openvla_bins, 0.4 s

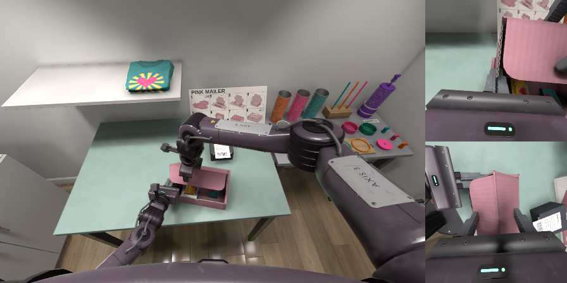R -97 116 726, -15 48 86, 18 -84 50, 72. L -174 160 789, 16 -51 85, 99 13 -11, 2. Base. Camera 834, 0 -62 -78

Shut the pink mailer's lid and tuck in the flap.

129 130 134 128 128 128 108 128 128 128 128 128 128 1 128 128 128
